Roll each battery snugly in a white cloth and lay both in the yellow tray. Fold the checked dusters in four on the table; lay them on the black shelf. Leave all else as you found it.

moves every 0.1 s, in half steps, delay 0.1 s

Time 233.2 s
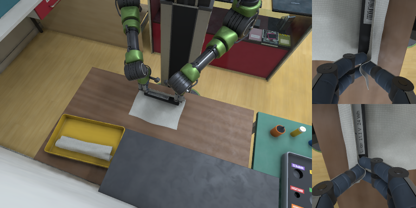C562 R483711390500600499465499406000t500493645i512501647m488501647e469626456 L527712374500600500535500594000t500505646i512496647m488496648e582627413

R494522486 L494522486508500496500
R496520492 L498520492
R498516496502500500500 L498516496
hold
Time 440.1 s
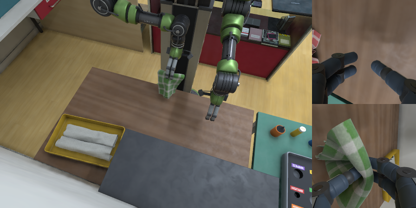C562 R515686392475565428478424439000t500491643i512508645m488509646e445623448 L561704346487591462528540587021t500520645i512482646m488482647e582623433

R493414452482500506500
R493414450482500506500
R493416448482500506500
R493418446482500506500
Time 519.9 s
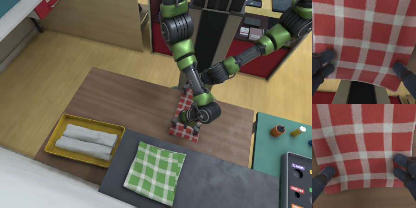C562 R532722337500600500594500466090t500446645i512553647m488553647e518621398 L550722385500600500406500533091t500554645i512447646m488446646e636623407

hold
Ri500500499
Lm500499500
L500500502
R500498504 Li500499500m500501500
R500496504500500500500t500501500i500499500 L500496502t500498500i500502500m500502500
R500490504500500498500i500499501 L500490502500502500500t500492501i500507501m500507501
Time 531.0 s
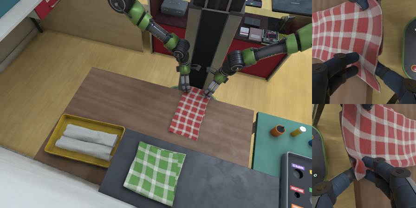C562 R540721395512573433473437427000t500490647i512505648m488506648e465617444 L566721387447573456526563573017t500518646i512484646m488484647e657614391

L502504508t500504500
L502506508t500506500i500494500m500494500
L502506506t500504500m500496500
L500506506t500505500i500495500m500495500
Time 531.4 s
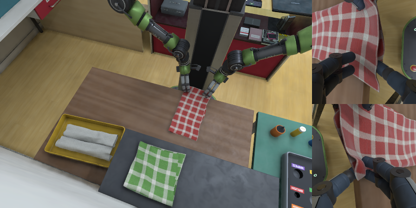C562 R540721395512573433473437427000t500490647i512505648m488506648e465617444 L566722388447573456527563573028t500523646i512478646m488478647e656615388

L500506506
L500506506t500505500i500495500m500495500
L502508504m500496500
L500508504t500505500i500494500m500494500
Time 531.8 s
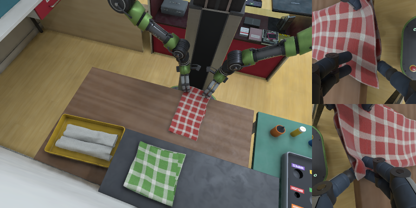C562 R540721395512573433473437427000t500490647i512505648m488506648e465617444 L566723389448573456526563573038t500528646i512473647m488473647e655615386

L500508504t500504500i500496500m500496500
L500506504t500505500i500495500m500495500
L500506502t500504500i500496500m500496500
L500506500t500505500i500495500m500495500
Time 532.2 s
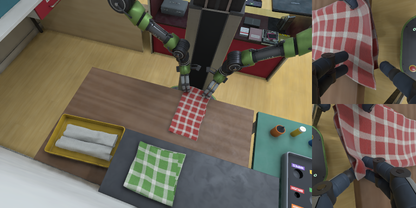C562 R540721395512573433473437427000t500490647i512505648m488506648e465617444 L567724389448573456526563573048t500533646i512468647m488468647e654615385

L500508500t500504500i500496500m500496500
L500506500t500506500i500494500m500494500
L500506498t500504500
L498506496t500505500i500495500m500495500
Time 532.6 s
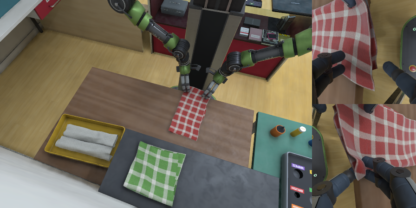C562 R540721395512573433473437427000t500490647i512505648m488506648e465617444 L566726389447573456527563573059t500539646i512462647m488462647e653616385

L498506494
L498504496500500498500t500503500i500497500m500497500
L500504496
hold
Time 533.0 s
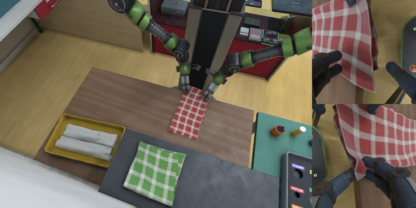C562 R540721395512573433473437427000t500490647i512505648m488506648e465617444 L566727389448573456527563573067t500543646i512459647m488459647e653616388

L500502498
hold
hold
hold
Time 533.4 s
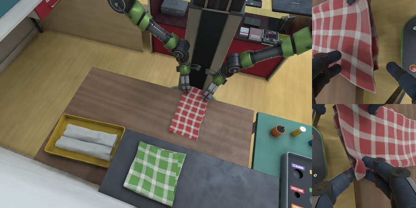C562 R540721395512573433473437427000t500490647i512505648m488506648e465617444 L566727388448573456527563573068t500543646i512458647m488458647e653616389

L496500502498504504500i500499500m500499500
L492502502496508508500t500501500
L488504502492512514500
L484504500492514518500t500502500i500498500m500498500
L482504496492514516500
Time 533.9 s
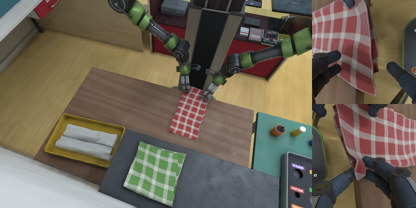C562 R540721395512573433473437427000t500490647i512505648m488506648e465617444 L565727388444571457527565571069t500544646i512457647m488457647e652616388

L482502490i500499500m500499500
L484502482496506506500
L486500474
L488500472
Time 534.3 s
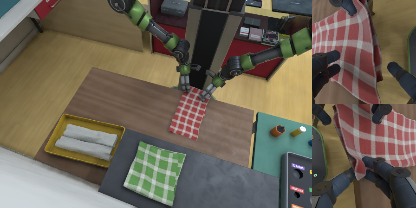C562 R540721395512573433473437427000t500490647i512505648m488506648e465617444 L562728387436565458527569567072t500545646i512456647m488456647e652617391

L490500476
L494500484
hold
hold
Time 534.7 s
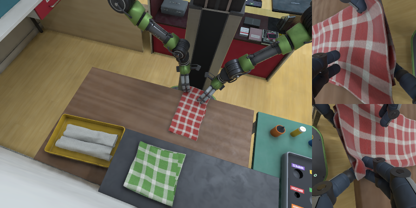C562 R540721395512573433473437427000t500490647i512505648m488506648e465617444 L560728383436564458527570566072t500545646i512456647m488456647e651618401

Lt500498500i500502500m500502500
Lt500496500i500503500m500503500
Lt500498500i500502500m500502500
Lt500495500i500504500m500504500
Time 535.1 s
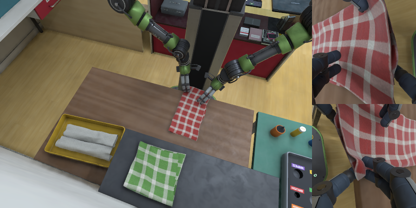C562 R540721395512573433473437427000t500490647i512505648m488506648e465617444 L560728383436564458526570567068t500543646i512458647m488458647e651618401

Lt500497500i500503500
L500498502t500495500i500503500m500503500
L500496502t500497500i500503500m500503500
L502494502t500496500i500503500m500503500
L502492504502500500500t500490498i500508499m500508499
L502492504t500498500i500501500m500501500
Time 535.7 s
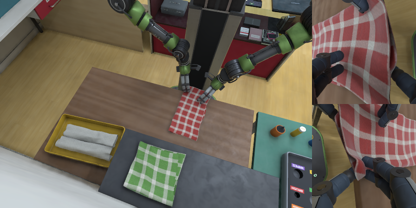C562 R540721395512573433473437427000t500490647i512505648m488506648e465617444 L560727383436564458526570567058t500538646i512462647m488462647e651617401

L502492504t500492498i500506499m500506499
L500492504t500492499i500505500m500506500
L500492504502500498500t500494500i500504500m500504500
L500492504t500495500i500503500m500503500
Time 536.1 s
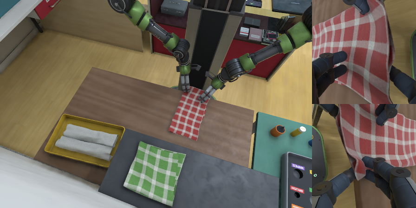C562 R540721395512573433473437427000t500490647i512505648m488506648e465617444 L561726384436565459527569567047t500532645i512468646m488468646e652617401

L500492504t500495500i500503500m500503500
L502494504i500504500
L502494504502498498500t500495500i500504500m500504500
L504494502t500495499
